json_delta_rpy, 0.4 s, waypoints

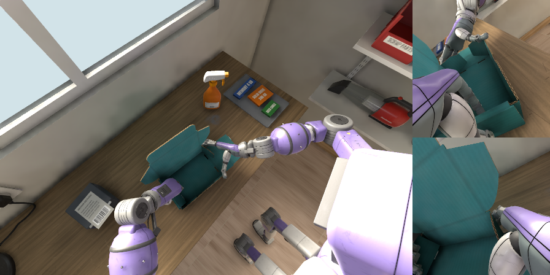R 503 41 848, -3 89 -46, 99 -4 -14, 96, tips 18 -37 105, 21 130 107, 4 131 108, -12 131 104. L 492 221 841, 0 0 -100, -10 99 0, 14, tips 15 -24 125, 15 -62 125, 7 -43 70, -10 -40 62. Base. Camera 359 191 1577, 30 -27 -92, -64 -77 1

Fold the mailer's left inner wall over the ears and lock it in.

{"right": {"position": {"x": -0.8, "y": -1.5, "z": -2.6}, "rotation": {"roll": 0.1, "pitch": -0.4, "yaw": -0.5}, "thumb": {"thumb_x": -4.1, "thumb_y": 5.1, "thumb_z": 6.1}, "index": {"index_x": 0.0, "index_y": -0.8, "index_z": -0.1}, "middle": {"middle_x": 0.0, "middle_y": -3.8, "middle_z": 3.1}, "ring": {"ring_x": 0.1, "ring_y": -7.2, "ring_z": 6.3}}, "left": {"position": {"x": 0.1, "y": -0.3, "z": -0.3}, "rotation": {"roll": 0.0, "pitch": 0.1, "yaw": 0.0}, "grip": 0.00, "thumb": {"thumb_x": 1.0, "thumb_y": -11.7, "thumb_z": -2.5}, "index": {"index_x": 1.1, "index_y": 8.3, "index_z": -2.1}, "middle": {"middle_x": 0.0, "middle_y": 0.2, "middle_z": -1.5}, "ring": {"ring_x": 0.0, "ring_y": -0.1, "ring_z": -2.8}}}
